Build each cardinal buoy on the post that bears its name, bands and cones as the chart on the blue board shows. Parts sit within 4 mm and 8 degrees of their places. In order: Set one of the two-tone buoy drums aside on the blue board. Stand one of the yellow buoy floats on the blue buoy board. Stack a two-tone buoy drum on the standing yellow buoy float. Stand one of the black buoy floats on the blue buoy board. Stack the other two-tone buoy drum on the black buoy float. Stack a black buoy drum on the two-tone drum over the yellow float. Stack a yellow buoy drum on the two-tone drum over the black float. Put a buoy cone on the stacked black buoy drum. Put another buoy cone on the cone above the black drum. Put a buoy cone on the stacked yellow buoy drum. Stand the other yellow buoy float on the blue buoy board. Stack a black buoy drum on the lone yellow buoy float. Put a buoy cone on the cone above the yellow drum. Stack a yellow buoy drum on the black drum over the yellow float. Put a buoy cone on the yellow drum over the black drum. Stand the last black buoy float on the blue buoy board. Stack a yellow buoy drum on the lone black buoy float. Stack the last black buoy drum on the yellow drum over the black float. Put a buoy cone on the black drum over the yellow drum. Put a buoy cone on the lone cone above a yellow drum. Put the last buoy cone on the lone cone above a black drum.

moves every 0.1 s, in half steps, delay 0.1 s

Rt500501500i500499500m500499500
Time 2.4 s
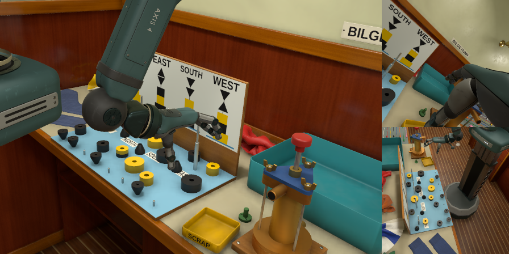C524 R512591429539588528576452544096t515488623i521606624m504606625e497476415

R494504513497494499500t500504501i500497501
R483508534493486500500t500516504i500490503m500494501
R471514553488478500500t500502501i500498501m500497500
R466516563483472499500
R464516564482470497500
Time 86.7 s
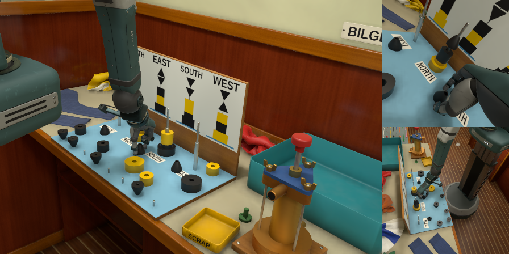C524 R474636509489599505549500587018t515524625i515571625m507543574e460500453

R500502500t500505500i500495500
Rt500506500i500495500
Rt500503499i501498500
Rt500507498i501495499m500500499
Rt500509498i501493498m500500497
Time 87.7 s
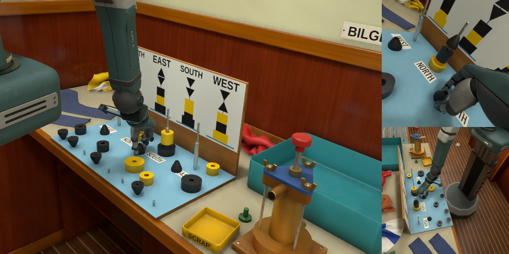C524 R474635509489599505549500587014t515526625i516567625m507544570e460500453

R497430499t501508498m500500497
R498410501
R498402504500500500500m500500497
R495404510500498500500
R486408523500496500500
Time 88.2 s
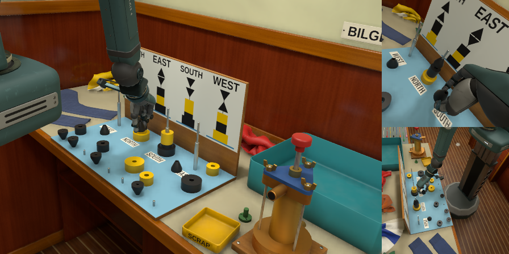C524 R474614509490599507548499588014t515527624i515567625m507544566e458483449

R477416540500494500500
R471432560498492501500
R470450574498490501500
R488470577
R509484572
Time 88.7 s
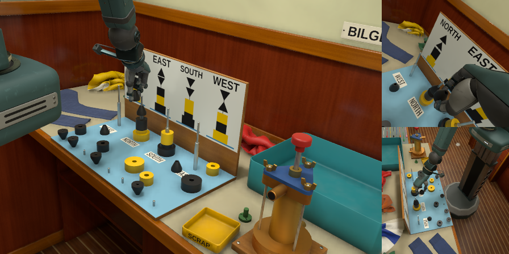C524 R468596523489599506542500591013t515527624i515567625m507544565e452471446

R521498555
R524504537502502499500
R515504517
hold
hold
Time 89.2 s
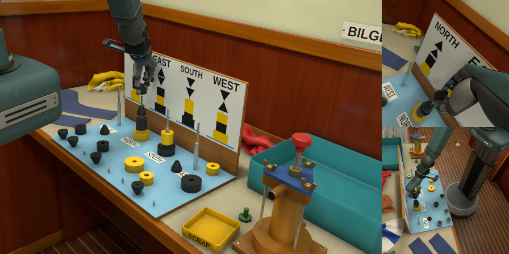C524 R472596534489599506543499590013t515527624i515567625m507544565e453477449

hold
hold
R502508499
R501514497498502501500
R499518498
R500518500t502508499m500501499
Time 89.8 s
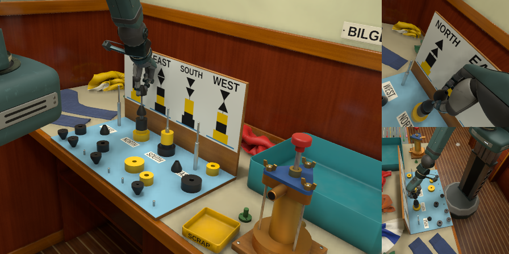C524 R472597534489599506543500590013t515527624i515567625m507544565e453478449

R500526500
R500532500
R500534500
R500528500t501506499i500495499
R500518500t500502500i500498500
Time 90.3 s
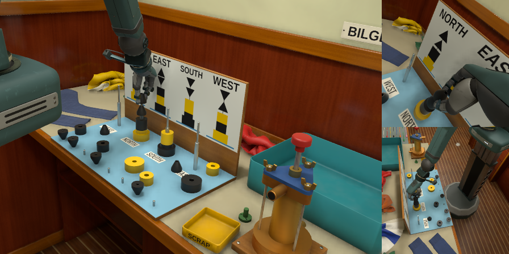C524 R472604534489599505544500590014t516527625i515567625m507545564e454483451

R500510500t500499500i500501500
Rt500497500i501503500
Rt500495500i500505500
Rt499492499i500508500m500499504
Rt500495499i500505500m500500506
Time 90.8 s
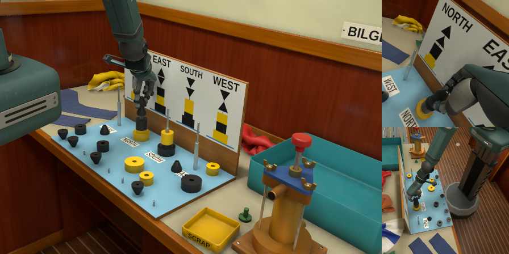C524 R472607534489599505544500590019t516524625i516570625m507545564e454486452

Rt500498500i500502500m499500506
Rm499500506
R498500501500500500500
hold
Rm500500501
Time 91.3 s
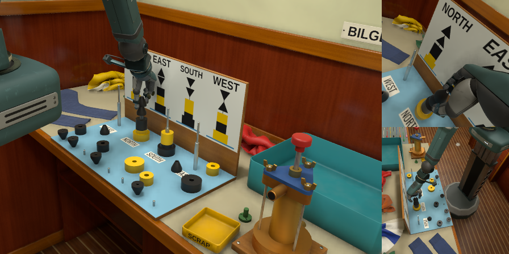C524 R472607534489599505544500590025t516519625i515575626m506544573e454486452

Rm500500501
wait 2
R500472500
R499444498
R489422490
R479420477501500502500
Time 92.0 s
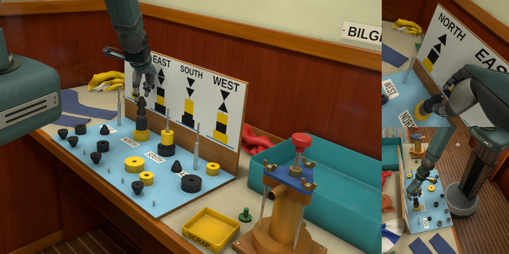C524 R472600533489599506544500590025t516519625i515575626m506544574e453481450

R462452457503504505500
R451496438502506508500
R449536428503508510500
R453558423505510511500
R457572421506512513500
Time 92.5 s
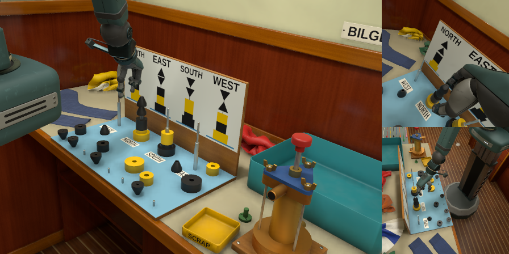C524 R461596519483598510548500588025t516519625i515575626m506544574e449468445

R462576422507512512500
R462576422506510510500
R461576423506508510500
R463574427505508509500
R466568432504506507500
